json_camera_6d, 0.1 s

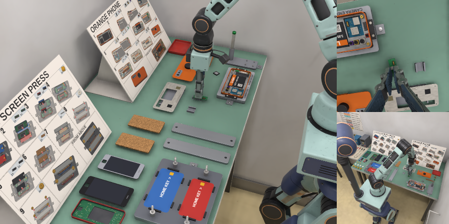R 109 -71 1489, -2 76 65, -24 62 -74, 7. Base. Camera 933, 2 -76 -64
{"arm": {"position": [0.109, -0.071, 1.489], "rotation": [0.970, 0.167, -0.175, -0.242, 0.625, -0.743], "gripper": 0.007}, "base": [0.000, 0.000, 0.000]}

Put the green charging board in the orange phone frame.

{"arm": {"position": [0.111, -0.080, 1.483], "rotation": [0.970, 0.168, -0.175, -0.242, 0.626, -0.741], "gripper": 0.005}, "base": [0.000, 0.000, 0.000]}
